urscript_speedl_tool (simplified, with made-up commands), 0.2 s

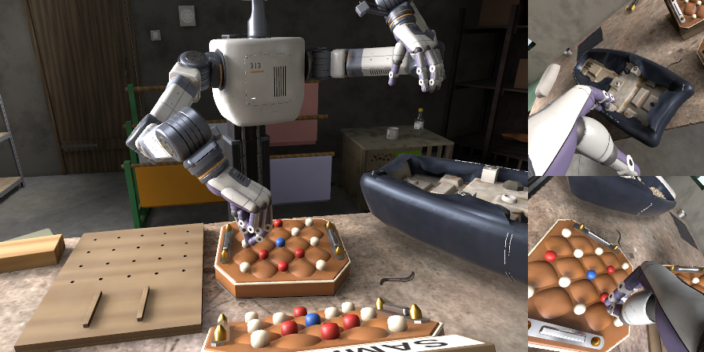R -31 351 600, 0 100 -1, 99 0 -17, 0, tips 14 42 125, 23 48 125, 7 50 125, -10 41 61, -21 40 55. L 344 125 913, 0 100 0, -38 0 92, 96, tips 15 12 123, 21 -106 124, 4 -106 125, -13 -107 122, -28 -104 102. Base. Camera 436, -1 36 93, 100 2 0

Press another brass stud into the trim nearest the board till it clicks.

right: speedl(in_tool([-0.029, -0.153, 0.017, 0.00, 0.00, 0.00]), a=5)
right: rq_move(255)
right: set_thumb([-0.001, -0.012, 0.002])
right: set_index([0.002, 0.005, 0.001])
right: set_middle([-0.004, 0.011, 0.003])
right: set_ring([0.000, 0.000, 0.009])
right: set_little([-0.002, -0.003, 0.009])
left: speedl(in_tool([0.000, 0.000, 0.000, 0.00, 0.00, 0.00]), a=5)
left: rq_move(0)
left: set_thumb([0.000, 0.000, 0.000])
left: set_index([0.000, 0.000, 0.000])
left: set_middle([0.000, 0.000, 0.000])
left: set_ring([0.000, 0.000, 0.000])
left: set_little([0.000, 0.000, 0.000])
set_base([0.000, 0.000, 0.00])
